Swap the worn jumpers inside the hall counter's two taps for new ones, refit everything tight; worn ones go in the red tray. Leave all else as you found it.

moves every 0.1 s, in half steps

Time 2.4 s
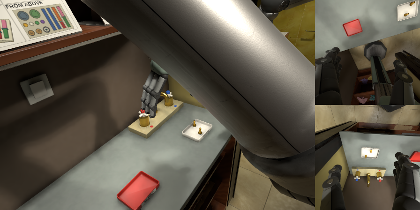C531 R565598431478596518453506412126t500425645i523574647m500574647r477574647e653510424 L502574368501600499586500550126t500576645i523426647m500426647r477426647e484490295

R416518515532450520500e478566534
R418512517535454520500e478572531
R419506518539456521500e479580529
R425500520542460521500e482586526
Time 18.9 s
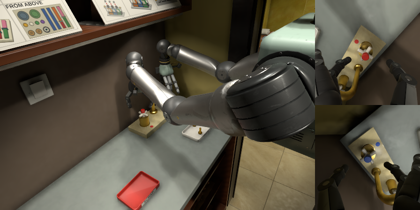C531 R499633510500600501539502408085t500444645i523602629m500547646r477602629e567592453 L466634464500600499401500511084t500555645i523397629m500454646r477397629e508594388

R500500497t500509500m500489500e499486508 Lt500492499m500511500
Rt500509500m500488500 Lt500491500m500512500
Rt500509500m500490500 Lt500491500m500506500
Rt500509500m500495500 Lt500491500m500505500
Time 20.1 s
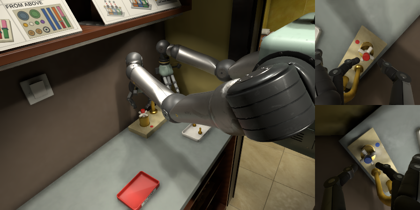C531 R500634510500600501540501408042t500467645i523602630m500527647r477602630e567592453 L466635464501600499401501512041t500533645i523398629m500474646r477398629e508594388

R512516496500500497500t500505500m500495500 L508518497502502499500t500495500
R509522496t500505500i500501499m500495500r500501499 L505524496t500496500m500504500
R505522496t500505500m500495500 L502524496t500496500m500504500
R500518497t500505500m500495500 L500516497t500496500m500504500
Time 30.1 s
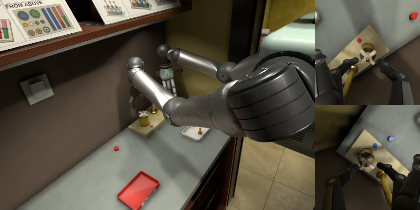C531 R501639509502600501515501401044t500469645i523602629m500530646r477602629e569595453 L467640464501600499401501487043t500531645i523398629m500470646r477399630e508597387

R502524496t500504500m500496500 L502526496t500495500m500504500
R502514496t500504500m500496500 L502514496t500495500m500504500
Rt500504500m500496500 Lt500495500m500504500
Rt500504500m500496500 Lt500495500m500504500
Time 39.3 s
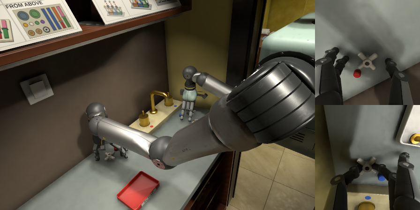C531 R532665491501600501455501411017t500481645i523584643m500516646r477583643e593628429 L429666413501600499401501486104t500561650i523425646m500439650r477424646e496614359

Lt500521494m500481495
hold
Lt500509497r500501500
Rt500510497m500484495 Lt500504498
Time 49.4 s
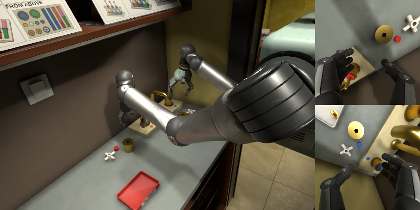C531 R514634496480598508402480504069t500456645i523542646m500543646r477542646e585620438 L458646445502600500401502487070t500544645i523458646m500456647r477458647e510609378

R432496559491538489500 L543484560502518499500
R445526550491544484500 L537494558500510500500
R458548540489546483500 L527504555498506501500
R478558527491540482500 L516512551
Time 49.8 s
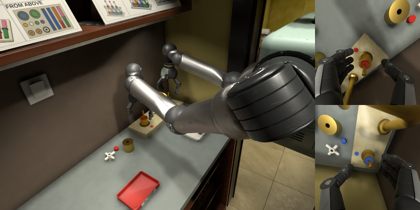C531 R503637507492600505406491531069t500456645i523542646m500543646r477542646e572603449 L466644457502600500400502496069t500544645i523458646m500457646r477458647e509601384

R494554512493530485500 L506514538501498502500
R501534502497516492500 L502508519
hold
L502498496500500500500
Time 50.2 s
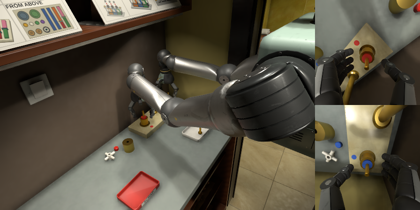C531 R500646510501600501412501548069t500456645i523542646m500543646r477542646e568596451 L467647464501600499400501495069t500544645i523458646m500457646r477458647e506597386

hold
hold
hold
R502498499500502500500
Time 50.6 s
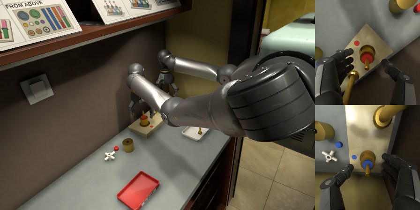C531 R501647510501600501412500548069t500456645i523542646m500543646r477542646e569597451 L467647464501600499400501495069t500544645i523458646m500457646r477458647e506596386

hold
hold
hold
R503514498t500504500i500496500m500496500r500496500 L503512498t500497500i500504501m500504500r500503500
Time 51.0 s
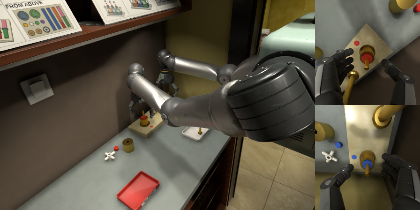C531 R501647510501600501413500549069t500456645i523542646m500543646r477542646e568596451 L467647464501600499400501495068t500544645i523458646m500458646r477458647e506596386

R503530500t500507500i500493500m500493500r500493500 L503528498t500493500i500507501m500507500r500507500
R503534500502498499500t500510500i500490500m500490500r500490500 L502534496t500490500i500510500m500510500r500510500
R502528499t500512500i500489500m500489500r500489500 L502528496t500488500i500511500m500511500r500511500
R503516498t500512500i500488500m500488500r500488500 L502514496503498500500t500488500i500512500m500512500r500511500
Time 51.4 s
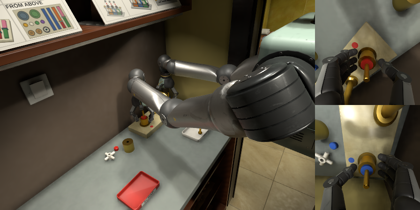C531 R501654510502600501412501548048t500466645i523532646m500532646r477531646e568597450 L467654464501600499400501495048t500534645i523469647m500468647r477468647e505597385

Rt500512500i500488500m500488500r500489500 Lt500488500i500512500m500512500r500512500
Rt500512500i500488500m500488500r500489500 L503498498500500500500t500488500i500512500m500512500r500512500
Rt500503499i500500499m500500499r500501500 Lt500495500i500505500m500499500r500506500
Rt500515494i500497498m500494497r500497498 Lt500500499i500505500r500506499
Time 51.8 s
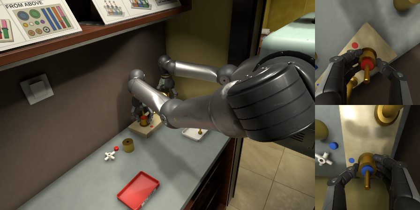C531 R501654510502600502412501548037t500472646i523522646m500527647r477523646e568597450 L467654464501600500400501495038t500528646i523481647m500472648r477480647e505597385

Rt500527488i500492496m500486495r500491496 Lt500486495i500505498m500510497r500506498
Rt500533484i500487495m500482494r500486495 Lt500473489i500512495m500518495r500512495
R499494498501496502500t500530486i500490497r500490497 L502498496500496500500t500464483i500515494m500524493r500516494
R497494500500474500500t500532485i500492498m500477493r500490497 L503498498500476500500r500513495
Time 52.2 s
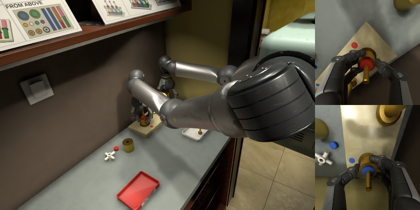C531 R501655510501600501410501545034t500475644i523513642m500527646r477517644e569598450 L466655464501600499400501492035t500525645i523487644m500472647r477486645e505597385

R497492500500446500500i500495499 L505496496500452500500m500525492r500510496
R497492500500418500500r500492498 L506496498500428500500
R497492500500400500500 L506496498498412501500
R496492498497390500500 L506496498498404501500
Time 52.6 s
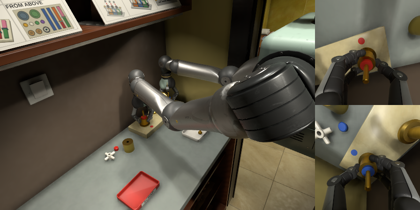C531 R502655510501600502401502483033t500476644i523512643m500526646r477516644e571599451 L466655464502600499420501440034t500525645i523487645m500472647r477487644e507599384

R496494498497386500500 L504496499498400501500
R496494495500388500500 L504496499500402503500
R496492495500390500500 L504496499500404503500
R496494495499388498500e492468519 L503496500498402501500r500508497
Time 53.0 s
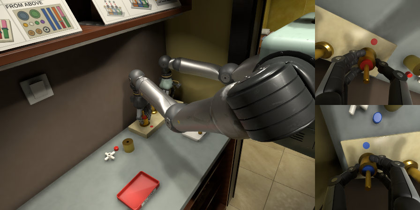C531 R501654511501600502446502416033t500476644i523513643m500527646r477516644e571597454 L467655464502600500480500402034t500525645i523487645m500473647r477487644e509601384

R496494495499388498500 L503496500498402501500
R495494494499390498500 L503496500498404501500
R497494492499388498500 L500496500498402501500
R497492492499388498500t500531486i500494498 L500496500498402501500
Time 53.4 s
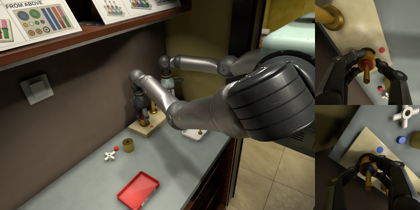C531 R501654511501600501525501403033t500476644i523513643m500527646r477516644e571590458 L467655464502600500550499413034t500525645i523487644m500473647r477487644e510600386

R500492493499392498500e491452522 L500496500498404501500
R500494493499406498500e491462514 L500496500498402501500e503458530
R500494493500430500500 L499496498497406500500
R501494492500458500500 L499496498497418500500
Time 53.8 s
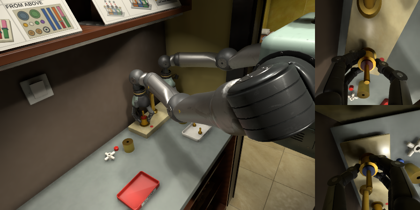C531 R501654511501600501576500435033t500476644i523513643m500527646r477516644e570582462 L467655464501600500594499466034t500525645i523487644m500473647r477487644e511595390

L499496498498438501500
R502494493 L498496497500464500500
L498496497
hold
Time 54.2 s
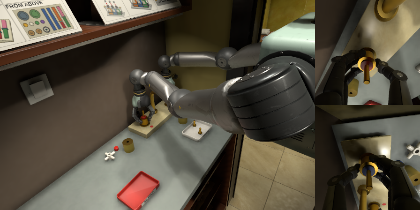C531 R501654511501600501578500437033t500476644i523513643m500527646r477516644e569581462 L467654464501600500599499487034t500525645i523487644m500473647r477487644e512592392

Li500511495r500507498
R504496495t500530487i500493497m500476493r500491497 L502498496
hold
hold
hold
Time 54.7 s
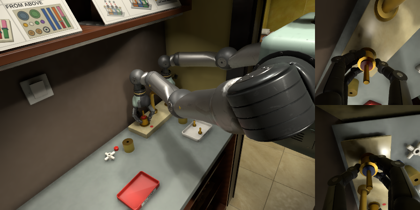C531 R501654511501600501578500437033t500477644i523513643m500527647r477516644e569581462 L467654464501600500599499487034t500525645i523487644m500473647r477487645e512592392

L502498496500500500500
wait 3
Rt500528488m500477493 Lt500468485m500523493r500506498
Rt500514495i500496498m500488497r500496498 L500496497t500484494i500506498m500512497r500503499
R502494493500498500500t500499500i500500501m500500501r500500501 L498496497500498497500t500501500i500500501m500501500r500500501
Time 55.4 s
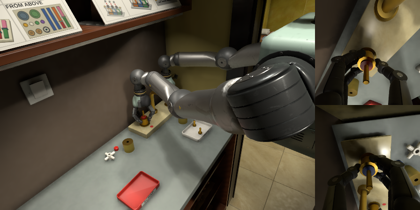C531 R501654511501600501578500437034t500476644i523513643m500528647r477517644e569581462 L467654464500600499599500487035t500525645i523487644m500472647r477487645e512592392

Ri500501500m500501500r500501500 Li500499500m500499500r500499500
Ri500501500 Lr500499500
Rt500500499m500501500r500501500 Lt500499500i500498500m500499500r500498500
Ri500502500m500501500r500502500 Lt500500499i500497500m500498500r500497500
Rt500495499i500507500m500505499r500507500 Lt500504500i500492501m500495500r500491501
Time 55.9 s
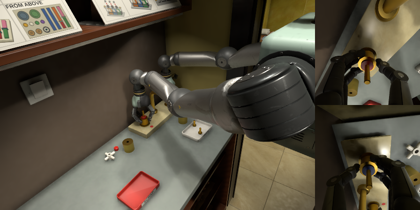C531 R501654511501600501578500438039t500473644i523515644m500530647r477518645e569581462 L467654464501600499599499488040t500528645i523485645m500470647r477486644e512591392

R504496495500504500500t500490500i500518501m500508499r500515501 L500496497500504500500t500508499i500481501m500492499r500481501
R504496495501526502500t500489501i500520502m500507500r500514502 L500496497500526500500t500512500i500482502m500492500r500475501
R504498495503552500500t500494501i500513502m500504500 L502498496502552499500t500507500m500495500r500484501
R504498495502576499500m500500501 L502498493502576499500t500502500m500499500r500495501
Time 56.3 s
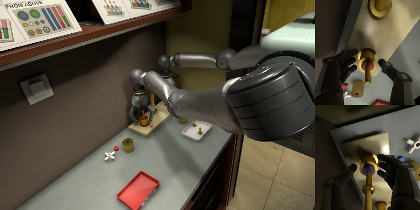C531 R501654511501600501564500423055t500464645i523533646m500537647r477533646e570584461 L467654465501600499595498468057t500537645i523467646m500462647r477464646e512593391

R502496493501590502500i500501501m500498500 L501496492503590500500m500501500
R502496493501598502500e503536480 L501498492502598499500m500502500
R502498493501600502500r500501500 L501498494500600500500m500503500
R502498496501600502500 L502496496503600500500
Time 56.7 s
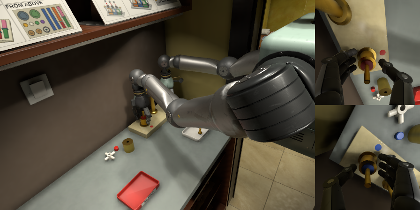C531 R501654510501600501497501400054t500464645i523535647m500535647r477534647e570592457 L467654464501600499550498413055t500537645i523466647m500464647r477465647e510599387

R503498498503598500500 L502498496502598499500
R502496496503598500500 L499498496502598499500
R501498494503600500500 L500498497502600499500
R502496496503600500500 L502498496502600499500
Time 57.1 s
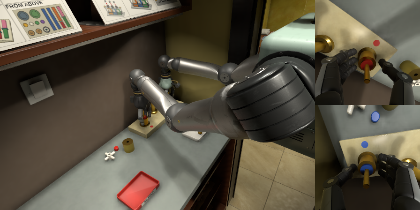C531 R500654510501600501429502430054t500464645i523534647m500535647r477534647e571597453 L467654464501600499476499403054t500537645i523466647m500465647r477465647e509601384

R503498498501598502500 L502498496502598499500
R503498498501598502500 L500498497502598499500
R502496496503598500500 L500498497502598499500
R502496496503600500500 L500498497502600499500
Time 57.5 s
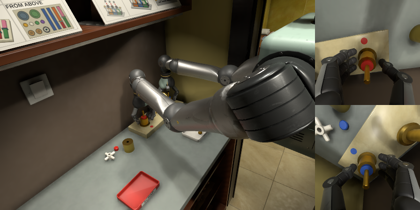C531 R501654510501600501400501498054t500464645i523534647m500535647r477534647e570598451 L467654464501600499416501445054t500537645i523466647m500465647r477465647e508600384

R502498496501598502500 L500498497503598500500
R502498499501596502500 L502498496503596500500
R503498498503596500500e474466499 L502496496500596500500
R503496498502584499500 L503496498500584500500e482470509
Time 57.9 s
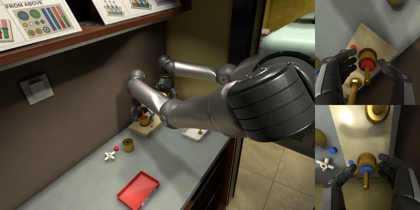C531 R501654511501600501426500567054t500464645i523534647m500535647r477534647e567595450 L467654464501600499402501518054t500537645i523466647m500465647r477465647e504596385

R502496496502562499500 L502498496502562499500
R505498496501534502500 L502498496502534499500
R505496496501510502500 L502496496500510500500
hold
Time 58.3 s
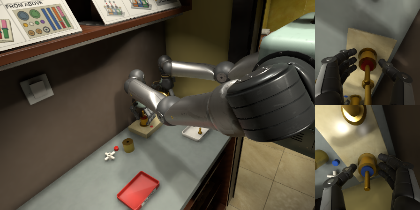C531 R501654510501600501449499586054t500464645i523534647m500535647r477534647e565593450 L467654464501600500411501546054t500537645i523466647m500465647r477465647e503594385

R503496498
Rt500502500i500498500m500498500r500498500 Lt500498500i500502500m500502500r500502500
Rt500505500i500495500m500495500r500495500 Lt500495500i500505500m500505500r500505500
Rt500508500i500492500m500491500r500491500 Lt500492500i500509500m500509500r500509500
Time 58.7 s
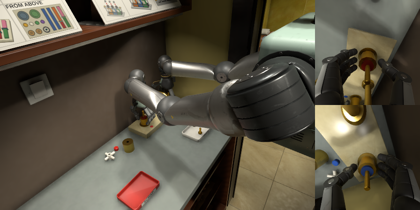C531 R501654510501600501448499586048t500466645i523532647m500532647r477532647e565593450 L467654464501600500411501546049t500534645i523468647m500468647r477468647e503594386

Rt500511500i500489500m500489500r500489500 L502498496500498500500t500489500i500511500m500511500r500511500
R503496498500498500500t500512500i500488500m500488500r500489500 Lt500488500i500512500m500512500r500512500
Rt500506500i500496500m500496500r500497500 Lt500488500i500505500m500505500r500505500
R503498498500496500500t500505498i500501499m500498498r500500499 L503496498500496500500t500501500i500505500m500500499r500505500
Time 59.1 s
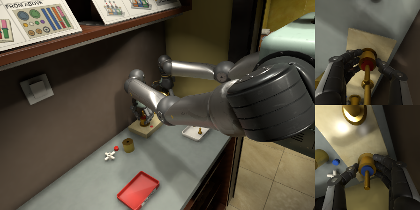C531 R500654510501600501447500585037t500472646i523522647m500526648r477522647e565592450 L467654464501600500410501544035t500527646i523479647m500474648r477479647e503594386

R503498498500476500500t500510496i500500498m500495497r500499498 L503498498500476500500t500496498i500501499m500505498r500501499
R503498498500450500500t500514495i500497498m500492497r500496498 L505498496500450500500t500491497i500504499m500509498r500504499
R504496499500426500500 L504498495500426500500t500484495i500506498m500511498r500506498
R503496500500406500500t500515495i500496499m500490498r500496499 L502498496500408500500t500483494i500506498m500511497r500506498
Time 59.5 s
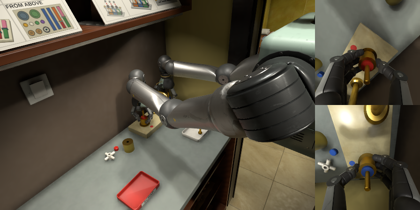C531 R501654510501600501417500556036t500473645i523520645m500527646r477519645e567595450 L467654464501600500400501503034t500526645i523484645m500474647r477483646e505597385

R501496502500400500500t500514496r500497500 L503498498498402501500t500484495m500512497
R501496502499398498500 L505496496498398501500i500503499m500513497r500504499
R501496502499400498500 L505496496498400501500m500514497
R500496503498398501500 L503498498498398501500
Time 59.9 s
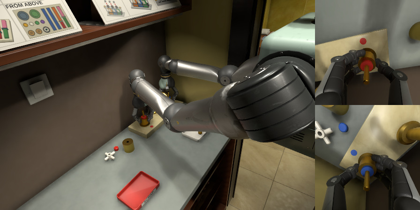C531 R501654510502600501401502484035t500473645i523518644m500526646r477517645e570598451 L467654464501600500425501434033t500525645i523486645m500474647r477483646e508600384

R500496503498398501500 L503498498498398501500i500501500
R498494501500396500500t500514496 L503496498498400501500
R497494500500400500500 L503498498498402501500
R496496498497400500500m500489498 L503498498498402501500
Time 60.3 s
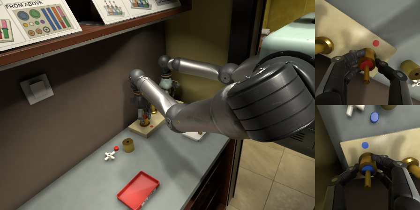C531 R501654511501600502440502420035t500475644i523518644m500527647r477517645e571597453 L467654464501600500493500400033t500525645i523486645m500474647r477483646e510601384

R498496497497400500500 L502496496498402501500
R498494497500398500500i500499500m500488497 L502498496497402500500
R496496495500400500500t500514496i500497500m500486497r500498500 L502498496497402500500
R496496495497398500500e493454523 L502498496498400501500e504468525
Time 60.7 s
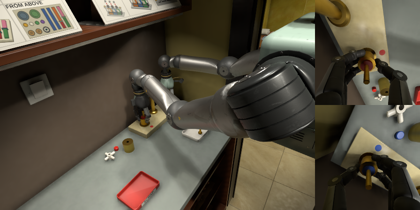C531 R501654511501600501511501401034t500476644i523518645m500528647r477516645e571591458 L467654464501600500563499422033t500524645i523486645m500473647r477483646e510600386

R498494494497398500500 L502498496498402501500
R498496494500400500500i500496499m500484496 L501498494497404500500
R500496493500418500500 L501498494497418500500
R501496494500436500500 L501496494497436500500
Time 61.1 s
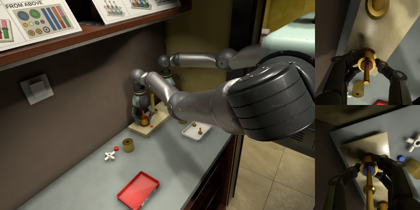C531 R501654511501600501566500425034t500477644i523518645m500528647r477516645e569583462 L467654464501600500596499472033t500524645i523486645m500473647r477483646e512594390

R501496494500462500500 L501498494499464498500
R501496494500486500500
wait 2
Rt500509497m500487497 Lt500489497m500511497
Rt500503499i500499500m500495499r500499500 Lt500496499i500501500m500504499r500501500
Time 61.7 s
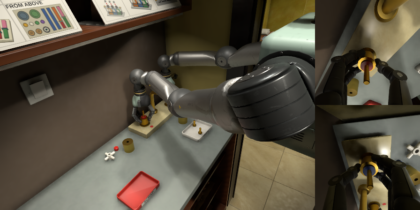C531 R500654511501600501578499437034t500477644i523518645m500529647r477517645e569580462 L467654464501600499599499488033t500525645i523486645m500473647r477483646e512592392

R502496493501498502500t500499500i500501500m500501500r500501500 L501498492499498498500t500501500i500499500m500499500r500499500
hold
R504496495500500500500t500499500i500501500r500501500 L502498493t500501500i500499500m500499500r500499500
R502496493500506500500t500499500i500501500m500501500r500502500 L502496493502506499500i500498500r500499500
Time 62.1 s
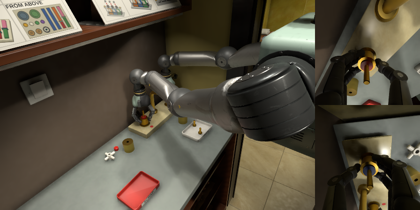C531 R500654511501600501578500438038t500475645i523519645m500531647r477518645e569581462 L467654464501600499599499489037t500526645i523485645m500471647r477482646e512591392

R502496493500526500500t500497500i500503500m500503500r500504500 L501496494502528499500t500503500i500496500m500497500r500497500
R504496495500550500500t500493500i500510500m500506499r500510500 L501498494500552500500t500506500i500489501m500494500r500491501
R504496495501576502500t500490500i500515501m500508499r500514501 L501498494501576502500t500510500i500481501m500492500r500486501
R505498494503592500500i500512501m500505499r500512501e504538482 L499496496503590500500i500484501m500494499r500487500
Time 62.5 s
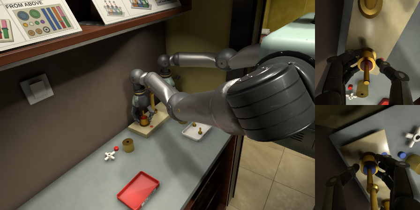C531 R500654511501600501551500414049t500470645i523528646m500536647r477526646e570584461 L467654464501600499589499454047t500531645i523474646m500466647r477474647e511595389

R504498492503598500500i500506501m500501500r500508501 L499496496502598499500t500505500i500491501m500498499
R504498492501598502500t500497500m500498500 L499496496502598499500m500501499r500496500
R504498495501600502500i500501500m500497500 L501498494502598499500
R502498496501598502500m500497500 L501498494502596499500
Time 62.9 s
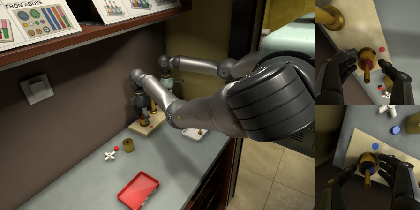C531 R501654511501600501487501401054t500465645i523534647m500537647r477534647e571593456 L467654464501600499542499409053t500536645i523465647m500464646r477466646e510600386

R502496496503598500500 L499500496502600499500
R502496496503598500500 L500498497503598500500
R502498496503600500500 L500498497503598500500
R502498496501600502500 L502498496502600499500
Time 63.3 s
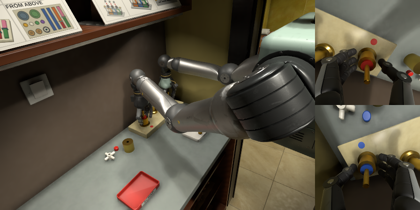C531 R501654510501600501417502444053t500464645i523535646m500535647r477534647e571597453 L467654464501600500459500409053t500536645i523465647m500465646r477466647e509601384

R502498496501598502500 L502498496502600499500
R502496496503598500500 L500498497502598499500
R503498498503600500500 L500498497500600500500
R502498499501598502500 L502496499500598500500
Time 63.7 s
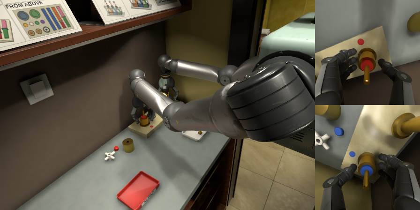C531 R501654510501600501400501508053t500464645i523535646m500535647r477534647e570598451 L467654464501600499411501454053t500536645i523465647m500465646r477466647e507599384

R502498499501598502500 L503496498502598499500
R502496496503594500500 L502496496502596499500e482476506
R504498495502582499500 L502498496502582499500
R502496496500562500500 L502498496502562499500
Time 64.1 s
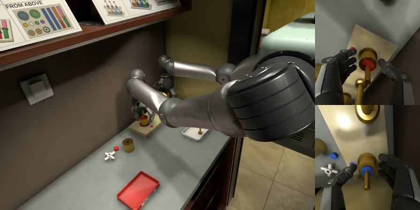C531 R501654510501600501431500572053t500464645i523535646m500535647r477534647e567595450 L467654464501600499403501525053t500536645i523465647m500465646r477466647e504596385

R503496498501534502500e483476501 L502496496500534500500
L502498496
hold
hold
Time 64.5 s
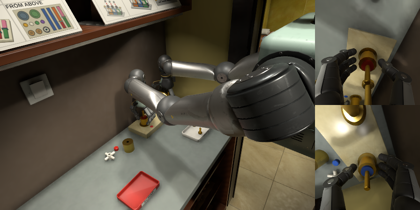C531 R501654510501600501448499586053t500464645i523535646m500535647r477534647e565593450 L467654464501600499411501546053t500536645i523465647m500465646r477466647e503594386

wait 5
Rt500503500i500497500m500497500r500496500 Lt500496500i500504500m500503500r500504500
Rt500507500i500493500m500493500r500493500 Lt500493500i500507500m500507500r500507500
Rt500510500i500490500m500490500r500490500 Lt500490500i500510500m500510500r500510500
Rt500512500i500489500m500489500r500489500 Lt500488500i500511500m500511500r500511500
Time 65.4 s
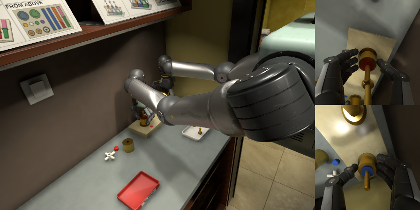C531 R501654510501600501448499586042t500469645i523529647m500529647r477528647e565593450 L467654464501600499411501545042t500530645i523471647m500470646r477472647e503594386

Rt500512500i500488500m500488500r500489500 Lt500488500i500512500m500511500r500511500
R503496498500496500500t500502500i500501500m500500499r500500499 L502498496500496500500t500497499i500501500m500501500r500500499
R504498499500474500500t500507497i500501499m500497498r500501499 L505498496500474500500t500492497i500500499m500504499r500500499
R504498499500450500500t500513495i500499498m500494497r500499498 L505498496500450500500t500486494i500501498m500507497r500501498
